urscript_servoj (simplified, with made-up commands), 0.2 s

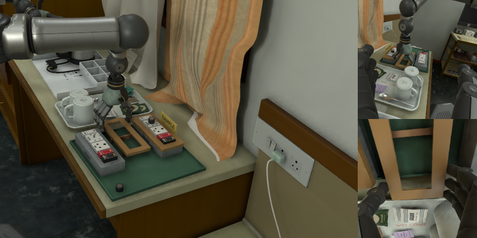R joints 96 41 -120 102 -62 0 -12, 500 -237 39, -2 2 -100, -95 32 2, 89, tips 0 -56 145, 23 52 147, 0 52 146, -23 51 146. L joints 50 52 -50 91 -58 56 132, 511 107 284, -19 -98 -7, -98 18 10, 126, tips 0 76 145, 23 -74 147, 0 -74 147, -23 -74 147. Torso joints 693. Camera -506 -1253 927, 69 50 -52, 62 -78 8
right: servoj([1.6679, 0.7184, -2.1007, 1.7786, -1.0899, 0.0030, -0.2045])
right: rq_move(74)
right: set_thumb([0.000, -0.056, 0.145])
right: set_index([0.023, 0.052, 0.147])
right: set_middle([0.000, 0.052, 0.146])
right: set_ring([-0.023, 0.051, 0.146])
left: servoj([0.8799, 0.9033, -0.8663, 1.5880, -1.0043, 0.9739, 2.3043])
left: rq_move(0)
left: set_thumb([0.000, 0.076, 0.145])
left: set_index([0.023, -0.074, 0.147])
left: set_middle([0.000, -0.074, 0.147])
left: set_ring([-0.023, -0.074, 0.147])
set_torso([0.693])

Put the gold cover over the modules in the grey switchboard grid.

right: rq_move(109)
right: set_thumb([0.000, -0.034, 0.144])
right: set_index([0.023, 0.043, 0.147])
right: set_middle([0.000, 0.041, 0.147])
right: set_ring([-0.023, 0.040, 0.147])
